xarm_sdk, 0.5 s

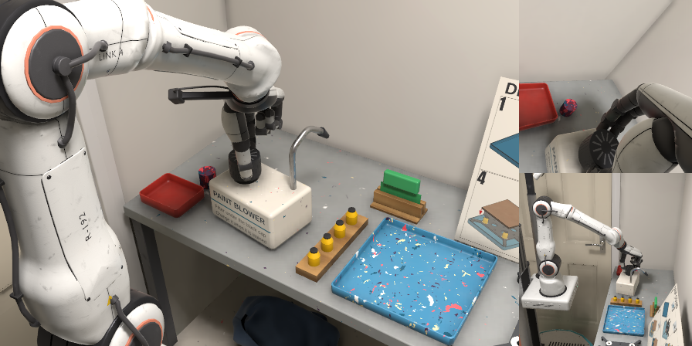R 532 128 980, 1 -1 -100, 81 59 0, 52, tips 21 27 176, 34 101 178, 9 101 178, -14 61 79, -31 59 72. Base. Camera -211 -448 1603, 66 48 -57, 55 -83 -6
arm.set_servo_cartesian([532.1, 128.2, 980.2, 179.9, 0.4, 125.8])
arm.set_gripper_position(325)
arm.move_thumb(20.5, 27.3, 176.3)
arm.move_index(34.0, 101.0, 178.0)
arm.move_middle(9.1, 100.5, 177.9)
arm.move_ring(-14.0, 60.7, 79.4)
arm.move_little(-31.0, 59.3, 72.2)
base.move(0.0, 0.0, 0.0)

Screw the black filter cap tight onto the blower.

arm.set_servo_cartesian([531.3, 128.9, 988.1, 180.1, 0.4, 129.1])
arm.set_gripper_position(421)
arm.move_thumb(20.8, 18.2, 176.3)
arm.move_index(34.1, 111.9, 178.1)
arm.move_middle(9.1, 111.9, 178.0)
arm.move_ring(-14.0, 58.2, 82.4)
arm.move_little(-31.0, 58.3, 74.2)
base.move(0.0, -0.1, 0.0)
